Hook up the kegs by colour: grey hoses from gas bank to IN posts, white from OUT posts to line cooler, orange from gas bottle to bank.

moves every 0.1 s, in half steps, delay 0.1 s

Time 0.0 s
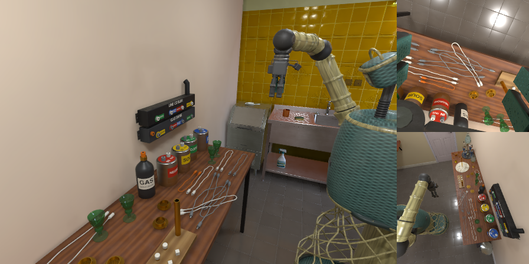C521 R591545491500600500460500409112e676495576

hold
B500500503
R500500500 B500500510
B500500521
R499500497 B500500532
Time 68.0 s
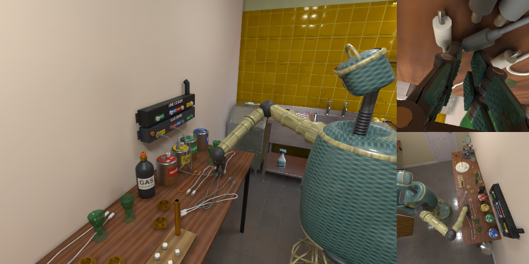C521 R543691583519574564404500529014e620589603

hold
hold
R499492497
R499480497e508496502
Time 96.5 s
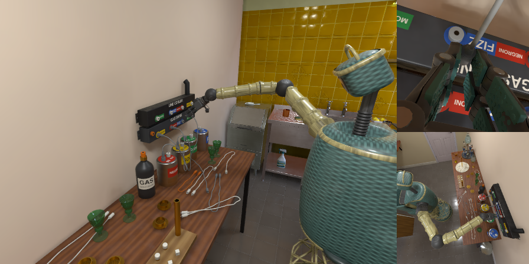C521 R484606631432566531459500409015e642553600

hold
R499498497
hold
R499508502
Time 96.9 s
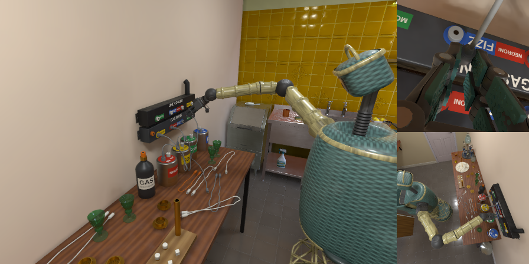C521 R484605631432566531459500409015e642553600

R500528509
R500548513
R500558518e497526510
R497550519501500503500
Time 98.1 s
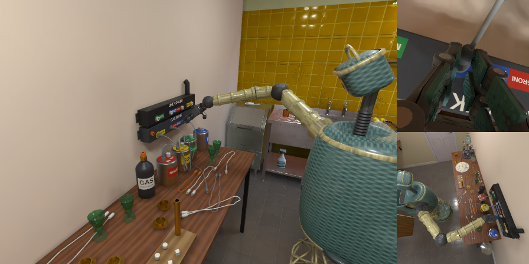C521 R479620638431566531459500409015e636559601

hold
R493498501
hold
hold
R483500502502498505500
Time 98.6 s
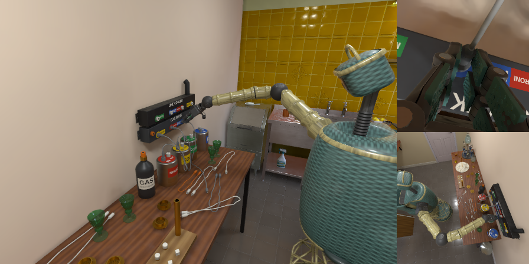C521 R478620638431566531459500409015e634559600

R475500505
R469500509
R463500510503500506500
Re487510500
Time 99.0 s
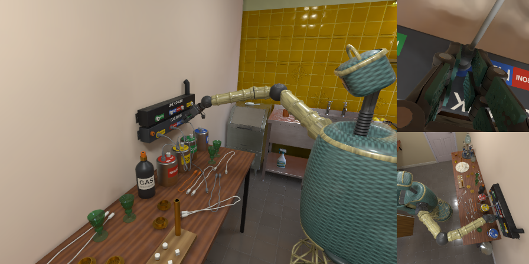C521 R477620639431566530459500409016e632560600

hold
R472500506
hold
R475500505
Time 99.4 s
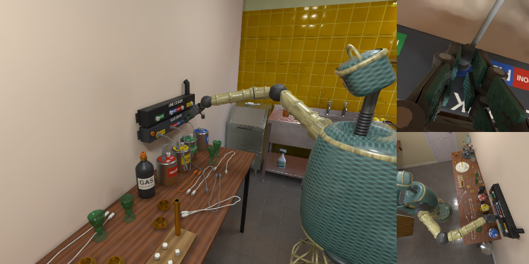C521 R477620639432566531459500409015e632561600

R482500504502498505500
R490500502501500503500
R496498498
R503498495500500500500
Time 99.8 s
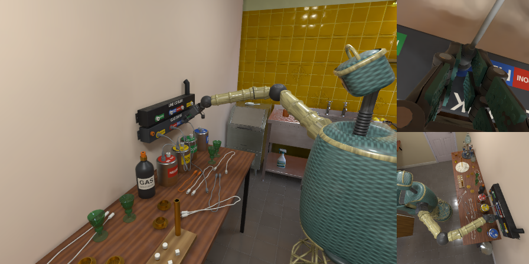C521 R477620639432566531459500409015e632560600

hold
hold
R505498496498500499514
R505498496
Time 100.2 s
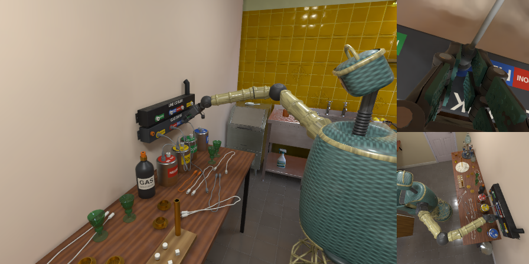C521 R477620639432566531459500409015e633560600

hold
R497498496
R497500496
hold
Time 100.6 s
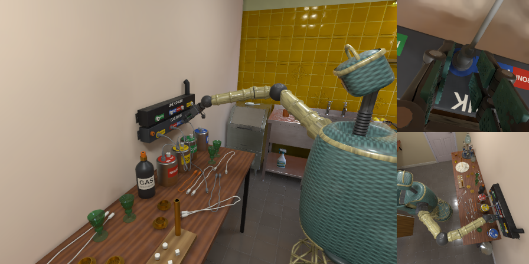C521 R477620639432567531459500409029e633560600

hold
hold
hold
hold
R500500500
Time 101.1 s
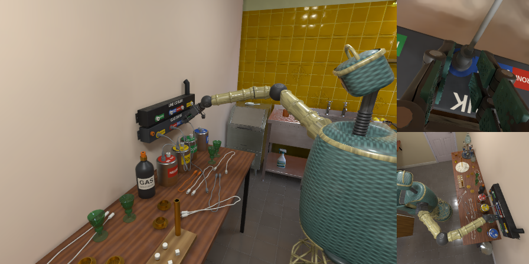C521 R477620639432567531459500409029e633560600

hold
hold
hold
R516484490
R532470478501498498500
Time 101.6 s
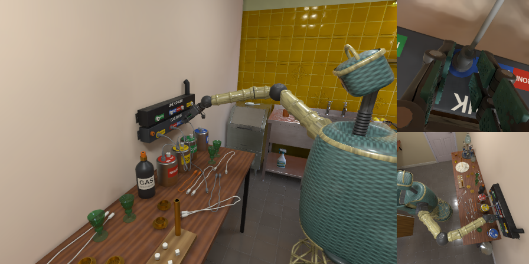C521 R477620639432567531459500409029e633560600

R546476450503492495500e551484506
R551496423503484490500e554490508
R545522404503470481500e543500509
R535540397503456472500e524512510
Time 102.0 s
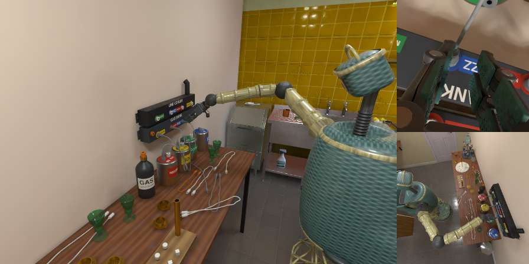C521 R487616629433569528464503407029e643557601

R530556394502446470500e510524512
R527560395501438471500e500532513
R527560392500434473500e491538513
R527562392499432477500e486542513
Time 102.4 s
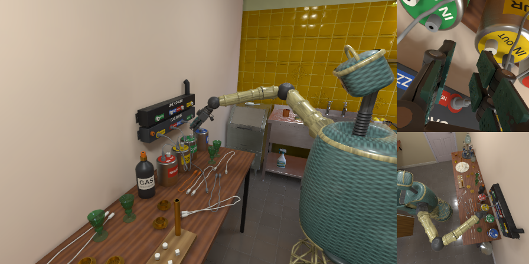C521 R494627607441581506502510400029e647560604

R527564392497432480500e483544511
R527562392495432484500e475546509
R527560392492430489500e473548509
R527562392488430492500e467554508
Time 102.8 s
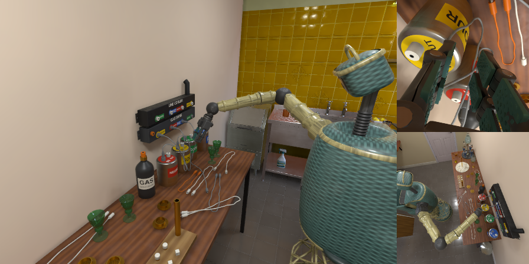C521 R501640584458588481550505414029e643569606

R527562392485432494500e465558507
R526562394483432498500e460560504
R527562392481432502500e459562501
R527560395478434504500
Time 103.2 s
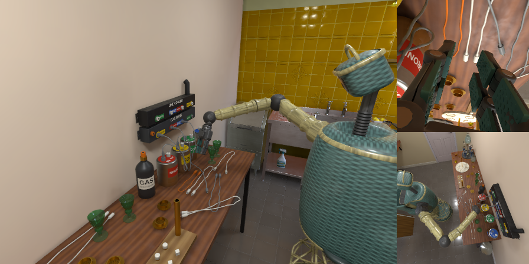C521 R507653562478587456586496450029e636580607

R526562397476438508500
R524566402475444509500
R522570414478454509500
R517570432483468507500e470562493
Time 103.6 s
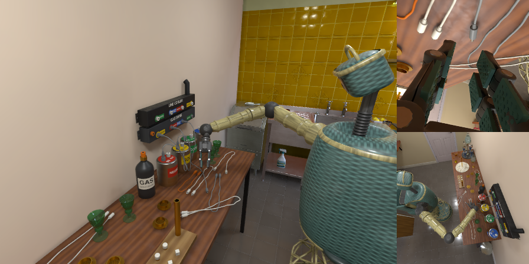C521 R513667540499577437600497494029e627594606

R510562458489482503500e476554494
R504548484495492502500
R501526498
hold
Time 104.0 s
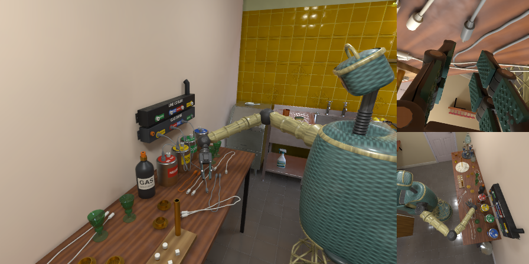C521 R515680531507572431599500510029e621604605

R501500498
hold
hold
hold
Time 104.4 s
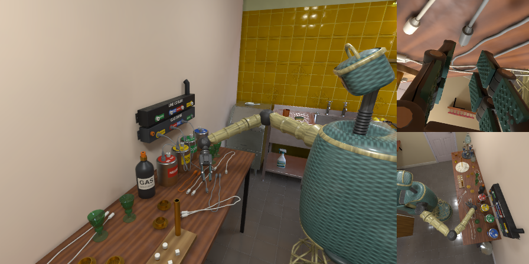C521 R516681530507572431599500511029e621605605

R499514484e495514497
R500530469e488522496
R500538466498500499500
R498534474
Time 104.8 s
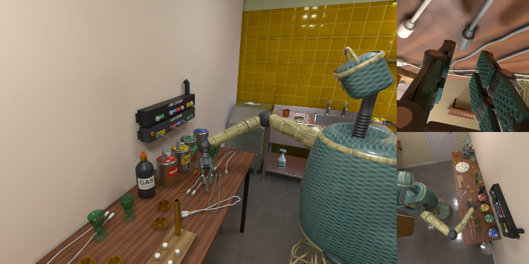C521 R516686526507572431599500511029e620608605

R502536483
R501526494
R499514497
hold
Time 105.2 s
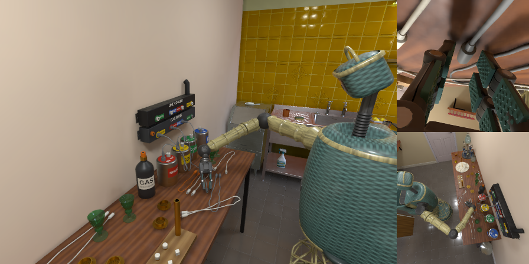C521 R516692523507571430599500510029e618611603

hold
R501500498500500500470
hold
R500500500
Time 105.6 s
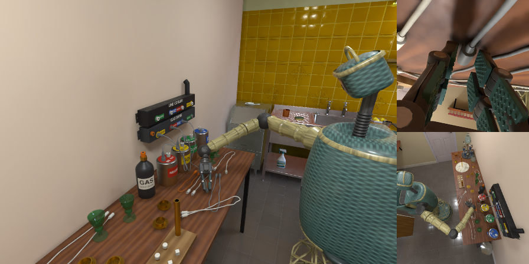C521 R516692523507571430599500510016e618611603

hold
hold
hold
R500474500
R499446502
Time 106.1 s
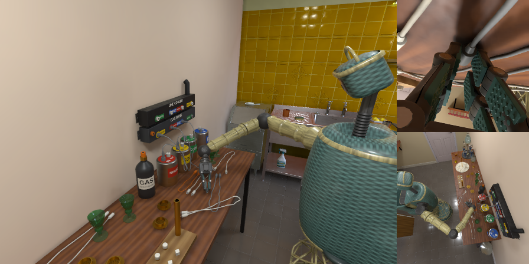C521 R516692523507571430599500510015e618611603

R497416510e517462506
R493396521502500501500e519456507
R487388538508498506500e521448507
R481388553515496515500e522440505
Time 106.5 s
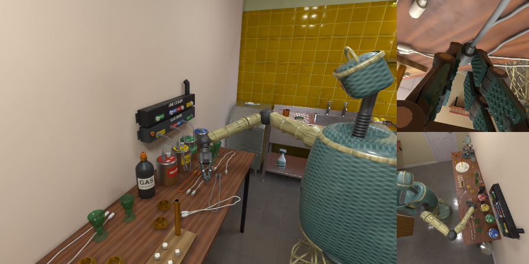C521 R515672527506572431599501510015e621604605

R479396561520494522500
R477394571526492527500
R480404582533492528500
R485414589534490529500e538448504
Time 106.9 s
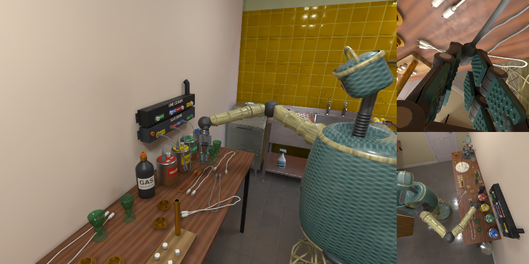C521 R510650542495583444597517516015e627590606

R491424601536490530500e548460507
R499438610538490526500e548468507
R508454619539488525500e556476509
R513464624542488524500e558482510
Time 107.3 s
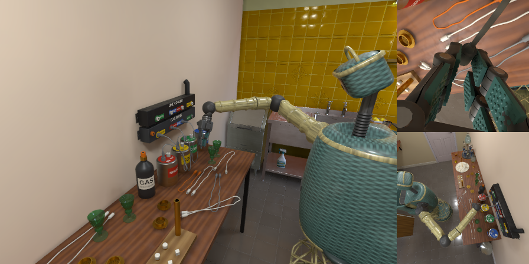C521 R508634564480592466590531530015e636580607

R518478626543488522500e560492511
R522486626543488522500e564498511
R526492628544488520500e564504511
R527496626544488516500e561508509
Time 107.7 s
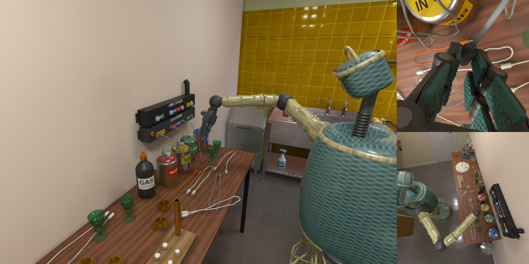C521 R512629592466594492581534548015e650578609

R530498626545488514500e559512508
R531500627547488513500e563516508
R539506626548490511500e563522508
R542510623546490510500e564526506
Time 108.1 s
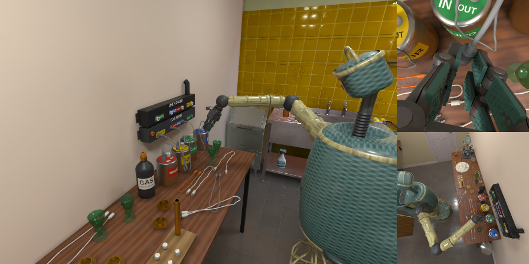C521 R518629620455587519572523565015e663581612

R547520619545492510500e565530504
R547524614542494506500e559530503
R533530610534494504500e539526502
R514530599526496502500e512518502
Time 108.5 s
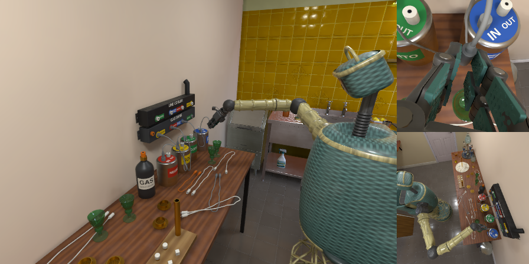C521 R528633646449575541568506573015e676587613

R491526574517498502500e487512503
R477518544509500500500
R481508519
hold
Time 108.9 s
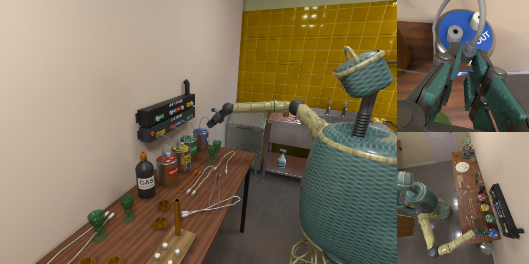C521 R525637660447570548567499575015e675589613

hold
R501502498
hold
hold
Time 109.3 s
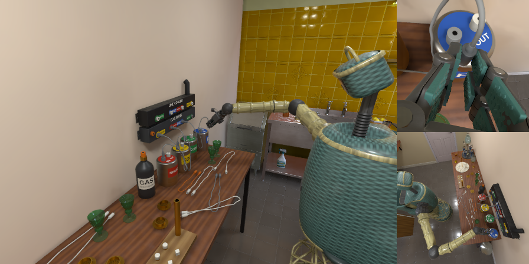C521 R525637660447570548567499575015e674589613

hold
R499498497
R497500496
hold
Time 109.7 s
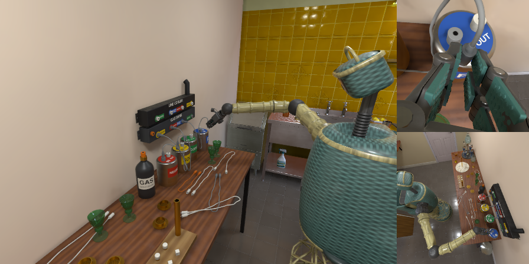C521 R525638660447570548567499575015e674589613

hold
hold
R483500507
R465502516
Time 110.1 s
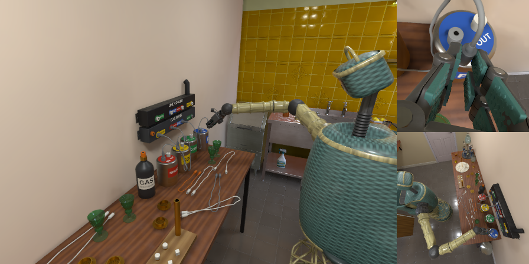C521 R524638660447570548567499575015e673588613

R451504520
R450504523502500501500e445496498
R456506520e454504498
R465512516
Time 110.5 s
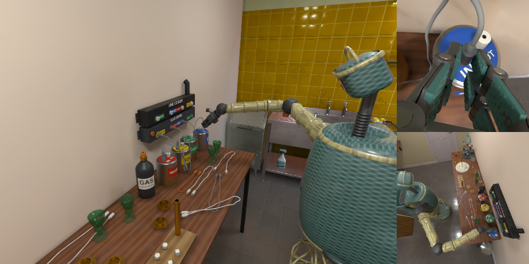C521 R514639665447570548567499575015e663587613

R480514508
R493516501
R501512498
R501510498
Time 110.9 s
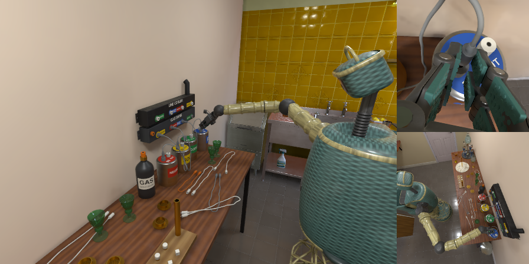C521 R510643667447570548567499575015e657588612

R501512498
R501512498498500499500
R501514498
R500518500497500496500
